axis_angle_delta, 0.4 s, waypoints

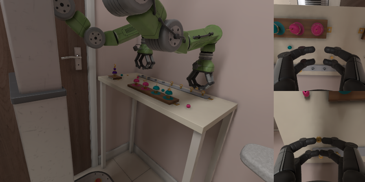R 535 -219 57, 1 0 -100, 1 100 0, 12, tips 19 -14 130, 18 13 130, -18 7 130, -18 -7 130. L 446 101 104, 0 0 -100, 1 100 0, 21, tips 18 19 130, 18 -18 130, -18 -18 130, -18 18 130. Base. Camera -159 -523 257, 63 70 -32, 76 -65 7

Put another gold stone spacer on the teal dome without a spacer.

right position: -10.2 11.7 4.3; rotation: 0.31 0.95 0.07 0.6; gripper: 1.0; thumb: 0.0 0.0 0.0; index: 0.0 -0.1 0.0; middle: 0.0 -0.1 0.0; ring: 0.0 0.1 0.0
left position: 0.0 0.0 0.0; gripper: 2.1; thumb: 0.0 0.0 -0.1; index: 0.0 0.0 0.0; middle: 0.0 0.0 0.0; ring: 0.0 0.0 0.0
base: 0.0 0.0 0.0
